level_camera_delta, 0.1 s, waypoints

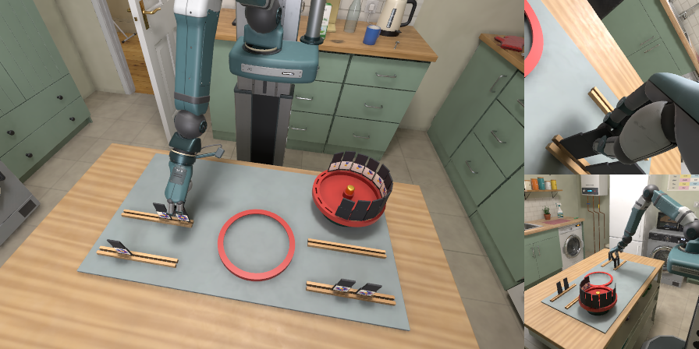R -200 580 421, -19 98 3, -14 0 -99, 2, tips 15 37 125, 21 55 125, 4 54 126. Base. Camera 1479, 3 72 69, 100 -5 0

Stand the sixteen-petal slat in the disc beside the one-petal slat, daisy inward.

R508480504500500500498t500502499i500499500m500499499 B500500500
